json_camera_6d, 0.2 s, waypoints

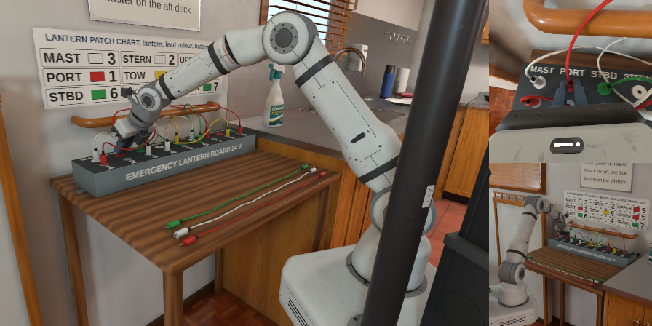R -361 -43 949, -60 57 55, 51 -26 82, 13. Base. Camera 392, 6 -94 -33
{"arm": {"position": [-0.361, -0.043, 0.949], "rotation": [-0.615, -0.777, 0.131, 0.506, -0.261, 0.822], "gripper": 0.013}, "base": [0.000, 0.000, 0.000]}

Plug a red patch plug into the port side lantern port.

{"arm": {"position": [-0.362, -0.026, 0.955], "rotation": [-0.626, -0.766, 0.143, 0.506, -0.260, 0.823], "gripper": 0.006}, "base": [0.000, 0.000, 0.000]}
